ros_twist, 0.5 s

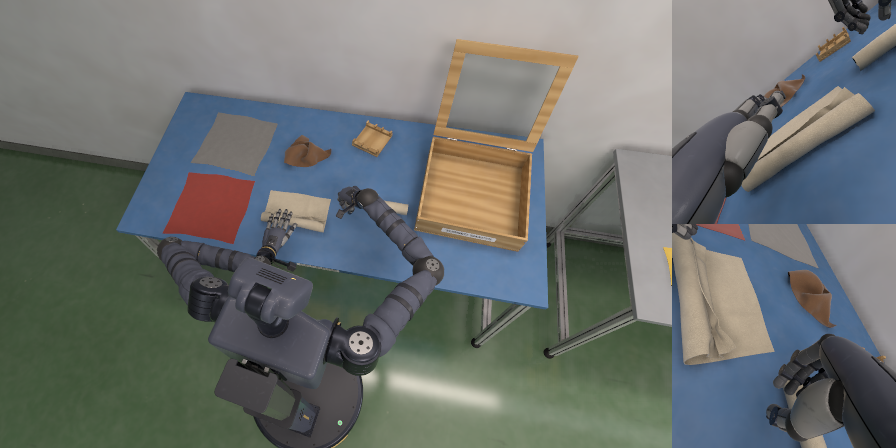R 609 -7 952, 0 0 -100, 60 80 0, 18, tips 15 30 125, 21 63 125, 4 64 125, -12 63 122, -28 66 109. L 434 185 911, 42 5 -90, -90 -10 -43, 27, tips 55 -104 75, 27 -143 97, 4 -149 108, -17 -145 97, -40 -123 85. Base. Camera -147 -277 2341, 43 18 -88, 33 -94 -4

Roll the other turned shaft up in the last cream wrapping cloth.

right_twist: {linear: {x: 0.000, y: 0.000, z: 0.000}, angular: {x: 0.00, y: 0.00, z: 0.00}}
right_gripper: {position: 0.018}
right_thumb: {thumb_x: 0.000, thumb_y: 0.000, thumb_z: 0.000}
right_index: {index_x: 0.000, index_y: 0.000, index_z: 0.000}
right_middle: {middle_x: 0.000, middle_y: 0.000, middle_z: 0.000}
right_ring: {ring_x: 0.000, ring_y: 0.000, ring_z: 0.000}
right_little: {little_x: 0.000, little_y: 0.000, little_z: 0.000}
left_twist: {linear: {x: -0.018, y: -0.017, z: -0.105}, angular: {x: 0.03, y: -0.24, z: 0.00}}
left_gripper: {position: 0.028}
left_thumb: {thumb_x: 0.000, thumb_y: 0.000, thumb_z: 0.000}
left_index: {index_x: 0.000, index_y: 0.000, index_z: 0.000}
left_middle: {middle_x: 0.000, middle_y: -0.004, middle_z: -0.003}
left_ring: {ring_x: 0.000, ring_y: 0.000, ring_z: 0.000}
left_little: {little_x: 0.000, little_y: 0.000, little_z: 0.000}
cmd_vel: {linear: {x: 0.000, y: 0.000}, angular: {z: 0.000}}
